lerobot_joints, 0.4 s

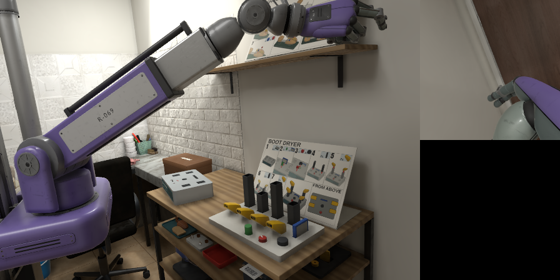R joints 26 117 99 8 -39 57, 733 -274 617, 88 25 -41, 36 -91 21, 77, tips 15 2 122, 24 94 122, 6 93 123, -9 31 79, -18 33 70. Torso joints 697. Camera 237 -778 529, 27 94 -19, 95 -29 -9
{"j1.pos": 26.2, "j2.pos": 117.2, "j3.pos": 99.3, "j4.pos": 8.3, "j5.pos": -39.0, "j6.pos": 57.3, "grip.pos": 83, "thumb_x.pos": 15.1, "thumb_y.pos": 1.6, "thumb_z.pos": 122.1, "index_x.pos": 23.8, "index_y.pos": 93.9, "index_z.pos": 121.9, "middle_x.pos": 6.1, "middle_y.pos": 93.3, "middle_z.pos": 123.0, "ring_x.pos": -8.7, "ring_y.pos": 31.0, "ring_z.pos": 78.7, "little_x.pos": -18.2, "little_y.pos": 32.5, "little_z.pos": 70.3, "t1.pos": 697.5}

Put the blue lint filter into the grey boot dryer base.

{"j1.pos": 21.0, "j2.pos": 114.2, "j3.pos": 91.9, "j4.pos": -4.1, "j5.pos": -50.1, "j6.pos": 58.7, "grip.pos": 52, "thumb_x.pos": 15.1, "thumb_y.pos": 14.9, "thumb_z.pos": 122.1, "index_x.pos": 23.8, "index_y.pos": 77.3, "index_z.pos": 122.9, "middle_x.pos": 6.0, "middle_y.pos": 75.3, "middle_z.pos": 123.0, "ring_x.pos": -8.7, "ring_y.pos": 30.9, "ring_z.pos": 78.2, "little_x.pos": -17.8, "little_y.pos": 32.6, "little_z.pos": 70.5, "t1.pos": 697.5}
